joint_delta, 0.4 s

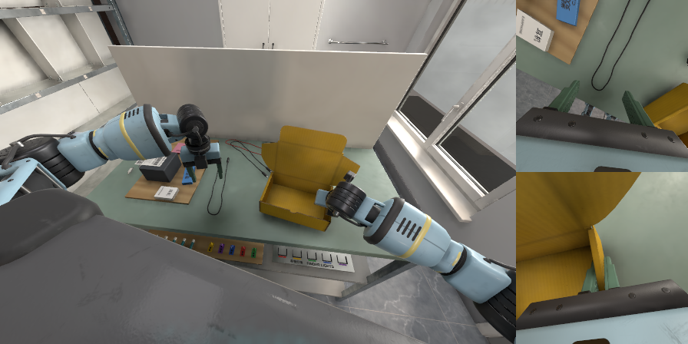R joints 69 26 -77 99 -151 80 71, 537 -95 899, 55 0 -84, -1 -100 0, 9. L joints 83 59 -72 106 -99 95 77, 442 327 989, -2 1 -100, 51 -86 -2, 78. Torso joints 499. Base. Camera 116 27 1425, 66 23 -71, 33 -94 0

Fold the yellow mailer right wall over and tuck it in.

R500500501500500499500499 B488569456
